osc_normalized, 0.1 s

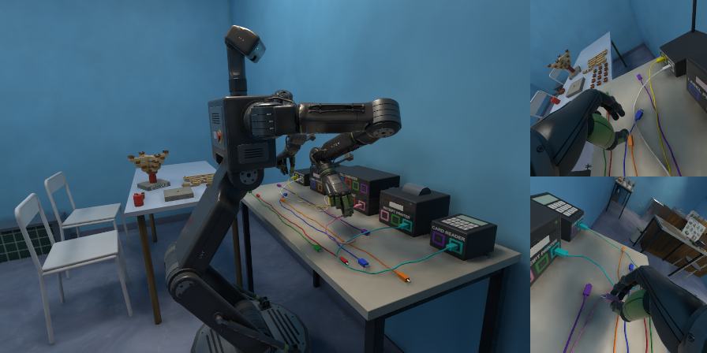R 305 -242 80, 15 -9 -98, -21 -98 6, 6, tips 15 37 124, 24 57 126, 6 58 125, -11 42 56, -22 42 51. L 298 189 137, 9 9 -99, 21 -97 -7, 24, tips 15 -27 124, 24 -66 125, 7 -66 125, -10 -40 66, -21 -39 59. Base. Camera -274 -994 444, 35 91 -24, 93 -37 -5

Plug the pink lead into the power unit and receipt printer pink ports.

[0.107, -0.001, -0.048, 0.000, 0.000, -0.015, 1.00, 0.000, 0.000, 0.000, 0.000, 0.000, 0.000, 0.000, 0.000, 0.000, 0.000, 0.000, 0.000, 0.000, 0.000, 0.000, 0.000, 0.000, 0.000, 0.000, 0.000, 0.000, 0.50, 0.000, 0.000, 0.000, 0.000, 0.000, 0.000, 0.000, 0.000, 0.000, 0.000, 0.000, 0.000, 0.000, 0.000, 0.000, 0.000, 0.000, 0.000]
